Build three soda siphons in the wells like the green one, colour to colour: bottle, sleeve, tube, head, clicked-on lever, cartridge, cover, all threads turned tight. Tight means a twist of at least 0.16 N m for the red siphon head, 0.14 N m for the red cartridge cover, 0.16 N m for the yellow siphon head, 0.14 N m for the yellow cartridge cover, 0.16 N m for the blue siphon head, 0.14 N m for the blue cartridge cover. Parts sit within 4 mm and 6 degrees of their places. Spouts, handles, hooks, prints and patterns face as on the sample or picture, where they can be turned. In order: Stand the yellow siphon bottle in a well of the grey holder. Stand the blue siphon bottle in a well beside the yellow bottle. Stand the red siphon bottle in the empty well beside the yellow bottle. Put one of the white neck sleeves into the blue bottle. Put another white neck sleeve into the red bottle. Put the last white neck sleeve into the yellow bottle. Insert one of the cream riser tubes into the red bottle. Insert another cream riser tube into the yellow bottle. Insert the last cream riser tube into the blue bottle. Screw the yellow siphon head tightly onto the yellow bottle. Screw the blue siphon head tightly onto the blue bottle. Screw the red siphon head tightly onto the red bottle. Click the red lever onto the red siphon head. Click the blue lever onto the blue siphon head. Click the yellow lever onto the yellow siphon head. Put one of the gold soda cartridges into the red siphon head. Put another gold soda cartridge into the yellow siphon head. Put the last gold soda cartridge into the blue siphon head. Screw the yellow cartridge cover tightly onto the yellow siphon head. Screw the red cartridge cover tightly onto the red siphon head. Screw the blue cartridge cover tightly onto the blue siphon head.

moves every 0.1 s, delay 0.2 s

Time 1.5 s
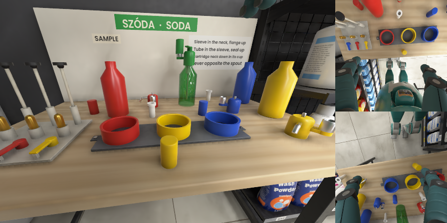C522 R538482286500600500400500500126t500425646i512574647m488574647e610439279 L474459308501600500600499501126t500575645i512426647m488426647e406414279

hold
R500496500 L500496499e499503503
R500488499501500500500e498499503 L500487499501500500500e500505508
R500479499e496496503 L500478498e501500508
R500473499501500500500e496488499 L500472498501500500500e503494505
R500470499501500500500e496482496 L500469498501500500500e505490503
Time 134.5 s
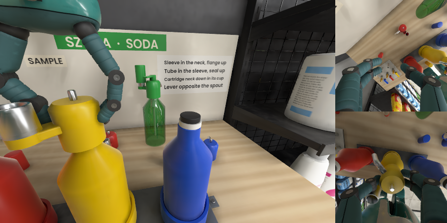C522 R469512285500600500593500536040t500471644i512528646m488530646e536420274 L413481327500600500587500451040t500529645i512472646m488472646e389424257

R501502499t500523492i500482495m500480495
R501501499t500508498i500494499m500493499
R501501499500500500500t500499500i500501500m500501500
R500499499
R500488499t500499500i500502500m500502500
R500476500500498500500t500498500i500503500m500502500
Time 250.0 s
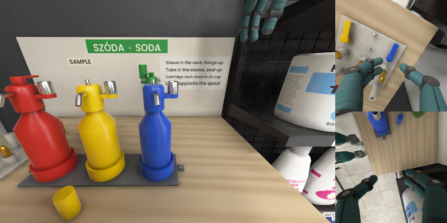C522 R545481324500600500518500598059t500461645i512538647m488537647e599440274 L340551311500600500408500461036t500527645i512474647m488474647e371459251

L501521501
L501528501
L501527501t500496500i500505500m500505500
L501518501t500488500i500513500m500513500
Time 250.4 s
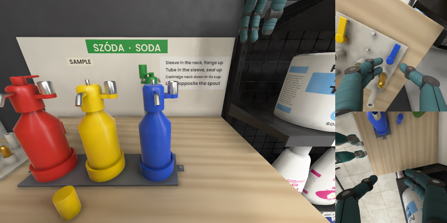C522 R545481324500600500518500598059t500461645i512538647m488537647e599440274 L340558311500600500408500460036t500527645i512474647m488474647e372464253

L500508501
Lt500493500i500506499m500506499
Lt500495500i500504499m500505499
Lt500495498i500505498m500505498
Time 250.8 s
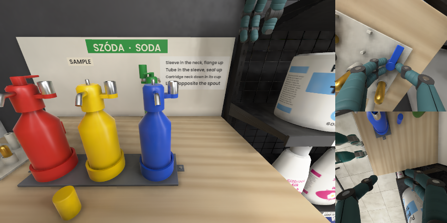C522 R545481324500600500518500598059t500461645i512538647m488537647e599440274 L340564311500600500408500460015t500517646i512485647m488484647e373468255

Lt500489495i500510496m500509496
Lt500485493i500513495m500513495
hold
hold
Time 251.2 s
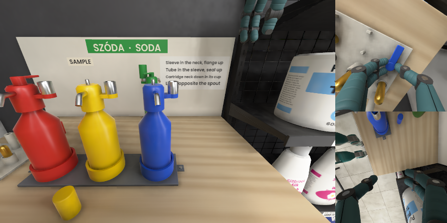C522 R545481324500600500518500598059t500461645i512538647m488537647e599440274 L340564311500600500408500460012t500515645i512487646m488486646e373468255

L500490500t500486494
L500479500
L501466500
L503458500499501500500e498470492
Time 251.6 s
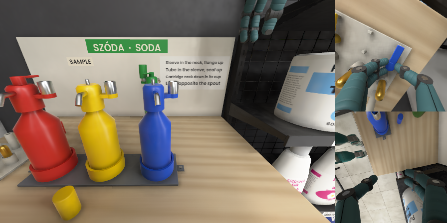C522 R545481324500600500518500598059t500461645i512538647m488537647e599440274 L340559311500600500408500460011t500515645i512487646m488486646e372464254

L506453501499503500500
L509451503500505500500
L512452504500507500500
L516453505500509499500
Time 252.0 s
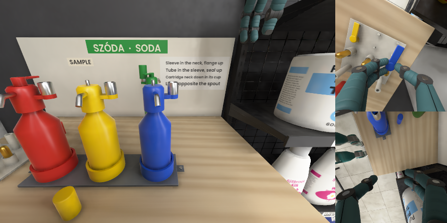C522 R546482324500600500518500598059t500461645i512538647m488537647e599441274 L343537312500600500406500465011t500515645i512487646m488486646e370452249

L521455506499512499500
L525457507499514500500
L531460509500517500500
L534463509500519500500
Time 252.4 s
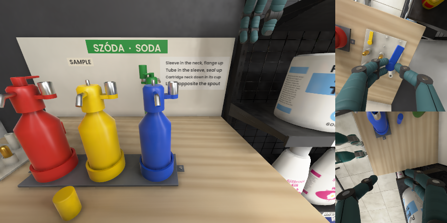C522 R545482324500600500518500598059t500461645i512538647m488537647e599441274 L351520314500600500402500480011t500515645i512487646m488486646e370443245

L537467509499521500500
L540470510499523499500e509484504
L543474510500524499500
L545477509500525500500
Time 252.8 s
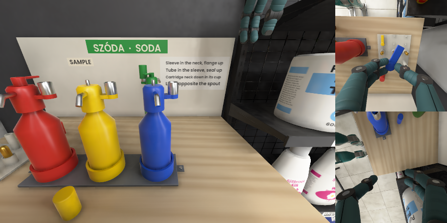C522 R545482324500600500518500598059t500461645i512538647m488537647e599440274 L369504319500600500401500516011t500515645i512487646m488486646e373436244

L546480508500526500500
L547483507499527499500
L549486507500527499500
L549488506500527500500
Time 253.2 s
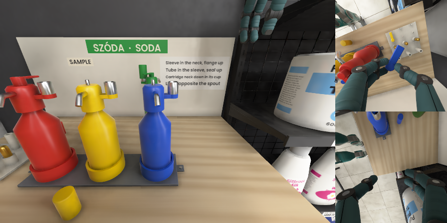C522 R545481324500600500518500598059t500461645i512538647m488537647e599440274 L387496322500600500412500548011t500515645i512487646m488486646e377432248

L549490505500528500500
L551492505500528499500e517490514
L551494504500528499500e518491515
L550494503500528500500
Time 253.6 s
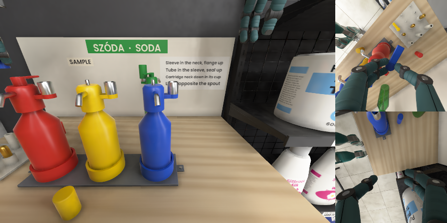C522 R545481324500600500518500598059t500461645i512538647m488537647e599441274 L408492324500600500439500579011t500515645i512487646m488486646e383429254

L550496501499528500500
L551494501500529499500
L551496500500528499500
R500500500 L550497499500528500500
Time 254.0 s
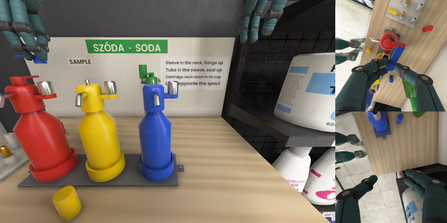C522 R545481324500600500518500598059t500461645i512538647m488537647e599440274 L430490324500600500478500597011t500515645i512487646m488486646e391426261

L551497497500528500500e526495516
L550497497500528499500e527495515
L551497496500528499500
L550499495500528499500
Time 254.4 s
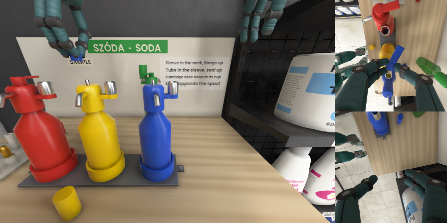C522 R545481324500600500518500598059t500461645i512538647m488537647e598440274 L452488323500600500520500598011t500515645i512487646m488486646e402425268

L550499494500528499500t500485493i500511496
L550500493500528500500
L550502492500527500500
L547504492500526500500
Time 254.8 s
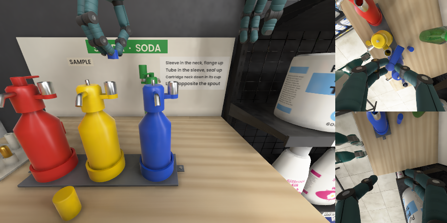C522 R545481324500600500518500598059t500461645i512538647m488537647e599440274 L474488321500600500558500581011t500515645i512487646m488486646e415426275

L537507493500521499500
L527509494500515499500
L514507497500508500500
L506504499
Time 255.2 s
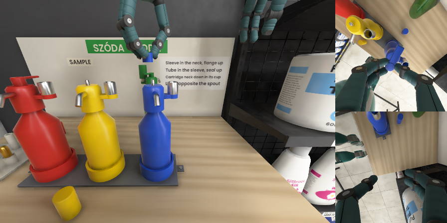C522 R545481324500600500518500598059t500461645i512538647m488537647e598441274 L490491318500600500581500559011t500515645i512487646m488486646e426428279

hold
L500501500500500499500
hold
hold
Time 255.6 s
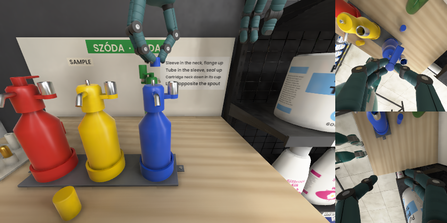C522 R545481324500600500518500598059t500461645i512538647m488537647e598441274 L492492317500600500582500557011t500515645i512487646m488486646e427429280

L497507502e500499500
L495515503500501500500e498503501
L496517503
L498515502
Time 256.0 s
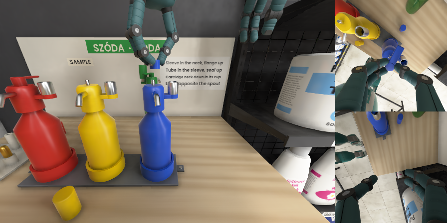C522 R546482324500600500518500598059t500461645i512538647m488537647e598441274 L491495318500600500583500556011t500515645i512487646m488486646e427429280

L499514500
L500511500
L500507500
L500504500
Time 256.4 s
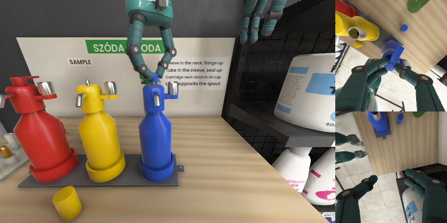C522 R545482324500600500518500598059t500461645i512538647m488537647e598441274 L491501319501600500583500556011t500515645i512487646m488486646e426432281

hold
L500501500
hold
hold
L500504500t500477488i500518493m500519492
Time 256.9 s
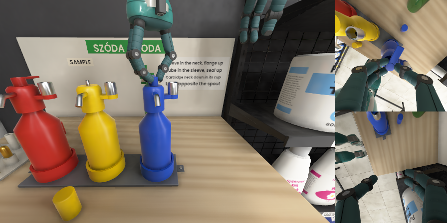C522 R545482324500600500518500598059t500461645i512538647m488537647e598441274 L490502319500600500583500556011t500515644i512487646m488486646e426432281

L500508500t500469480i500525487m500526487
L500510499t500468480i500526487m500527487
L499512499500500501500m500527487
L499513499501500501500t500470481
L500513499502500501500t500470482i500526487
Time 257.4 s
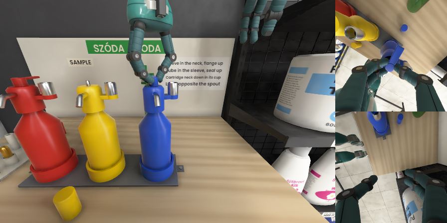C522 R545482324500600500518500598059t500461645i512538647m488537647e598441274 L491503319501600500583499556009t500513643i512487646m488486646e426433281

L500513498504500501500
L499512497504500501500
L499512498502500501500
L499512498
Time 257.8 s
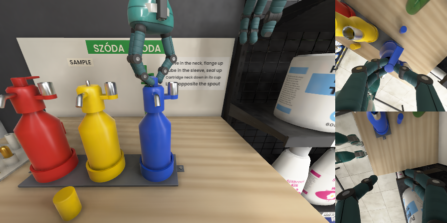C522 R545482324500600500518500598059t500461645i512538647m488537647e598441274 L491503319500600506583497556009t500512643i512487646m488486646e426432281

hold
hold
L499507499497500500500
L499502500494500500500
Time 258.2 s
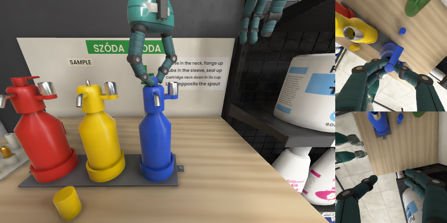C522 R545482324500600500518500598059t500461645i512538647m488537647e598441274 L491503319499600506583497556009t500513643i512487646m488486646e426432281

L499498500495501499500
L499494499
L499494499499500500500
L500494500t500471483m500529485
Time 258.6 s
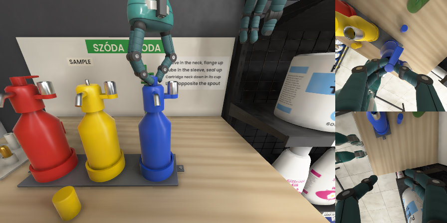C522 R545481324500600500518500598059t500461645i512538647m488537647e599440274 L490502318500600500583500556009t500512643i512487646m488485647e426433281

hold
hold
hold
hold
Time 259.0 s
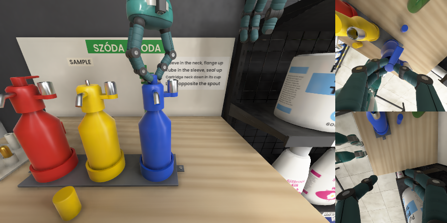C522 R545481324500600500518500598059t500461645i512538647m488537647e599440274 L490501318500600500583500556009t500513643i512487646m488485647e426432281

L500502500t500477488i500520491m500522490
L500505500t500492496i500507497m500508497
L500504499t500501500i500499500m500499500
L500501499t500502500i500498500m500498500
Lt500502500i500497500m500497500
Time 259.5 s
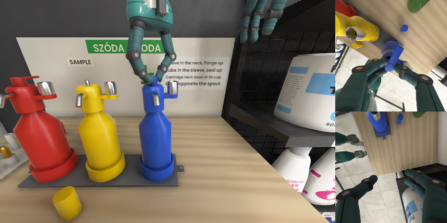C522 R545481324500600500518500598059t500461645i512538647m488537647e598440274 L490502319500600500583500556011t500514643i512486646m488485647e426433281

Lt500503500i500496500m500496500
Lt500508501i500492500m500493500
Lt500509502i500493500m500495500
Lt500509502
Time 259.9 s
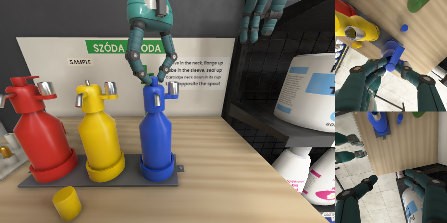C522 R545482324500600500518500598059t500461645i512538647m488537647e598441274 L490503318500600500583500556021t500519644i512482646m488480647e426433281

Lt500502501i500498500
L500495500t500499500
L500486500
L495479500500501500500
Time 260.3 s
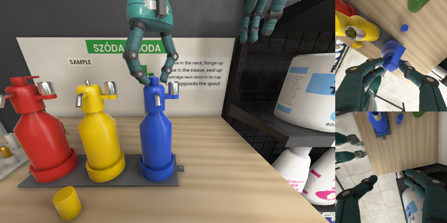C522 R545482324500600500518500598059t500461645i512538647m488537647e598441274 L490501318500600500583500556031t500525646i512477647m488477647e426433281

L485479499500504500500
L471483498500507500500t500503500i500497500m500497499
L456488497500511500500
L446492497500513500500m500498500e455497483
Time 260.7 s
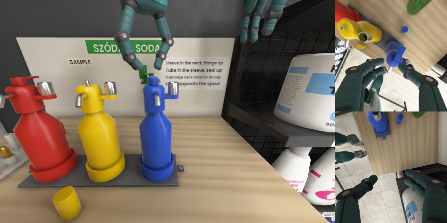C522 R545482324500600500518500598059t500461645i512538647m488537647e598441274 L482493318500600500587500549033t500526645i512476647m488476647e421429278

L442495496500514500500e454499480
L440496496499515500500e455503478
L439497496499515500500e457504475
L439499495499515500500
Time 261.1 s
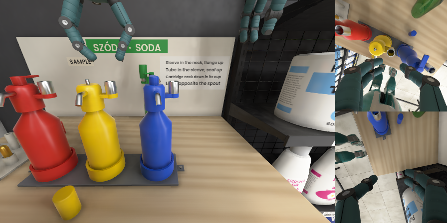C522 R545481324500600500518500598059t500461645i512538647m488537647e599440274 L460490317500600500595500533036t500527645i512474647m488474647e401429270

L439501495500515500500
L440502496500515501500
L440502496500515501500
L440505496499515500500
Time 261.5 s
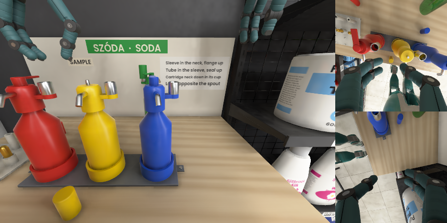C522 R545481324500600500518500598059t500461645i512538647m488537647e599441274 L433491315500600500599500511036t500527645i512474647m488474647e384432258

L441510496499515500500e477507473
L442517496500515500500
L444521497500514500500
L448527497500513501500
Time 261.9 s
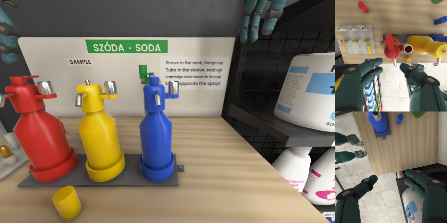C522 R545481324500600500518500598059t500461645i512538647m488537647e599440274 L405495313501600500599499486036t500527645i512474647m488474647e374436246

L452535497500512501500
L458542496500511500500
L464547497500509500500
L470552498501507500500
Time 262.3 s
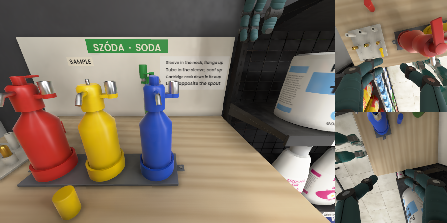C522 R545481324500600500518500598059t500461645i512538647m488537647e599440274 L387509312500600499596500472036t500527645i512474647m488474647e368442240

L478555499501506500500
L484557498500504501500e501514510
L489557499500503501500
L493549500
